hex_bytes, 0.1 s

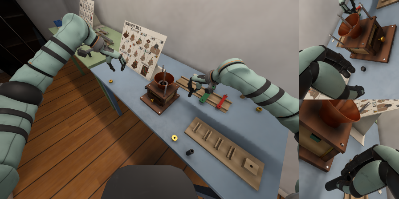R 226 394 359, 1 100 1, -48 0 88, 10, tips 13 28 104, 18 50 105, 3 51 105. L -162 313 429, 0 100 0, -98 0 -17, 27, tips 13 -20 105, 17 -59 106, 3 -59 105. Base. Head 0 43. Camera 514, 0 80 60, 100 0 0

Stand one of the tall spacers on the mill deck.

84A8D67288087FE752FFF800800800800800800800800800800800800800800800AB1800800800800800800800800800800800800800800
